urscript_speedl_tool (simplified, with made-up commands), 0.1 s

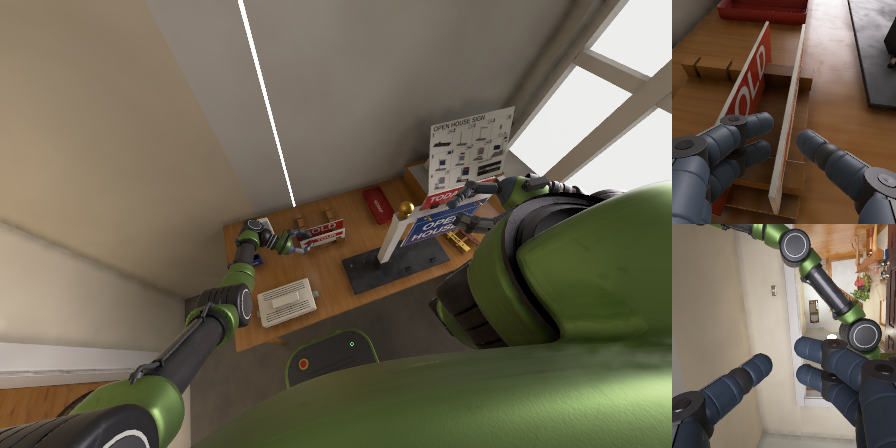R 232 344 242, -97 16 -16, 16 -1 -99, 16, tips 0 -17 145, 12 16 146, -12 16 146. L -116 841 441, 75 52 41, 43 7 -90, 17, tips 0 18 145, 12 -16 147, -12 -16 146. Base. Camera 1619, 0 85 53, 100 0 0

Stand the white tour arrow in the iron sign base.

right: speedl(in_tool([0.000, 0.000, 0.000, 0.00, 0.00, 0.00]), a=5)
right: rq_move(222)
right: set_thumb([0.000, 0.000, 0.000])
right: set_index([0.000, 0.000, 0.000])
right: set_middle([0.000, 0.000, 0.000])
left: speedl(in_tool([0.000, 0.000, 0.000, 0.00, 0.00, 0.00]), a=5)
left: rq_move(220)
left: set_thumb([0.000, 0.000, 0.000])
left: set_index([0.000, 0.000, 0.000])
left: set_middle([0.000, 0.000, 0.000])
set_base([0.000, 0.000, 0.00])
